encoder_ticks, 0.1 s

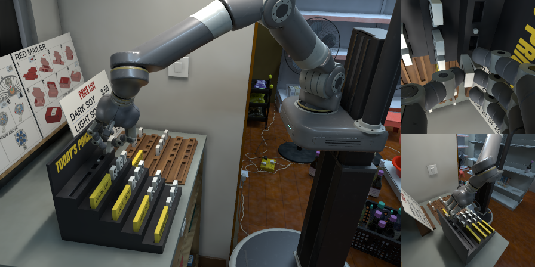R joints -39 45 -16 73 -39 67 28, 730 224 1065, 32 -37 -87, 93 -7 37, 9, tips 0 -17 176, 30 14 178, 0 15 179, -30 13 178. Torso joints 822. Base. Camera 478 1088 1541, -1 -89 -46, -100 -1 4
1607,2565,1867,2883,1607,2811,2371,9,0,-17,176,30,14,178,0,15,179,-30,13,178,822,0,0,2048

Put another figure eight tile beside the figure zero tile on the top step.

1613,2606,1868,2813,1605,2836,2355,0,0,-16,176,30,14,178,0,12,178,-30,13,178,822,0,0,2048
